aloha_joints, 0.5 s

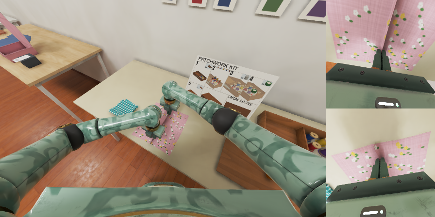R joints 62 -1 -66 47 79 -99 102, 545 -34 14, 1 -1 -100, -46 -89 1, 2. L joints 52 20 -78 98 84 -111 81, 383 53 14, 0 0 -100, -47 -88 0, 2. Torso joints 346. Base. Head 1 53. Camera 137 1 595, 61 1 -80, 1 -100 0
[0.904, 0.351, -1.356, 1.719, 1.474, -1.937, 1.418, 0.02, 1.081, -0.015, -1.155, 0.826, 1.378, -1.732, 1.776, 0.02, 0.346, 0.000, 0.000, 0.000, 0.012, 0.921]

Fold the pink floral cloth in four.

[1.097, 0.410, -1.399, 1.860, 1.721, -2.159, 1.634, 0.03, 1.147, 0.002, -1.084, 0.968, 1.457, -1.824, 1.872, 0.02, 0.347, 0.000, 0.000, 0.000, 0.011, 0.921]
